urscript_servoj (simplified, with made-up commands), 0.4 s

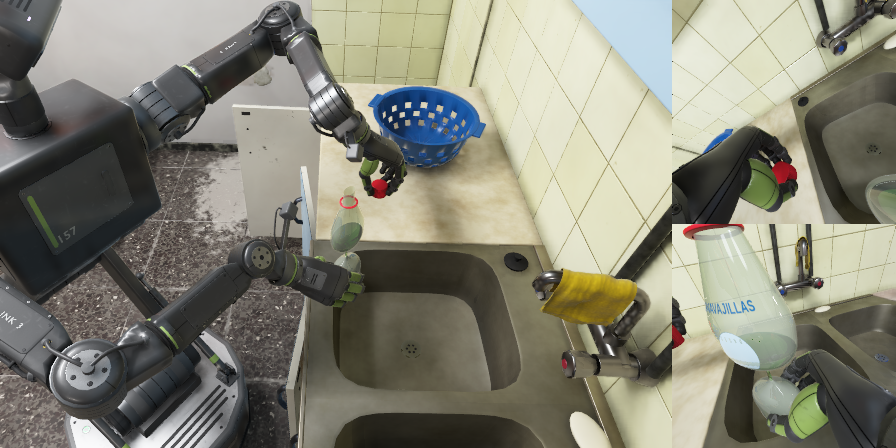R joints 71 -4 -90 85 -153 50 -63, 456 274 78, -6 71 -70, 100 9 0, 43, tips 15 16 124, 20 75 125, 4 74 125, -13 70 121, -27 70 109. L joints -33 109 38 118 -112 85 -92, 439 420 190, -1 1 -100, -68 -73 0, 23, tips 16 -28 124, 22 -64 125, 4 -68 125, -13 -61 122, -28 -63 109. Torso joints 364. Camera 774 -253 837, -38 59 -71, 82 57 3
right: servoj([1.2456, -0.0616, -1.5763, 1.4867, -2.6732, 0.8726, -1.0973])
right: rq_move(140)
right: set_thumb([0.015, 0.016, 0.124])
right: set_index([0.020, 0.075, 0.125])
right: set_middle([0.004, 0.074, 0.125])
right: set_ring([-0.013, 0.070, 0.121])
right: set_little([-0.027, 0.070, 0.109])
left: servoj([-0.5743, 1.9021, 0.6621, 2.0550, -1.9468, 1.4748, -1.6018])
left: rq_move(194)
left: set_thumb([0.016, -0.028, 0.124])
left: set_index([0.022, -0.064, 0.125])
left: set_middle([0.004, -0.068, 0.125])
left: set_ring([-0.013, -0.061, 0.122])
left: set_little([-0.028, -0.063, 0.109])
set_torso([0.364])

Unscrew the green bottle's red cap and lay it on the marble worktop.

right: servoj([1.2474, -0.0585, -1.5748, 1.4901, -2.6708, 0.8729, -1.0975])
right: rq_move(179)
right: set_thumb([0.017, 0.044, 0.117])
right: set_index([0.020, 0.058, 0.122])
right: set_middle([0.005, 0.066, 0.123])
right: set_ring([-0.012, 0.067, 0.121])
left: servoj([-0.5246, 1.4225, 0.6042, 2.1054, -2.2064, 1.3816, -2.0926])
left: rq_move(234)
left: set_thumb([0.018, -0.055, 0.114])
left: set_index([0.020, -0.050, 0.120])
left: set_middle([0.005, -0.056, 0.120])
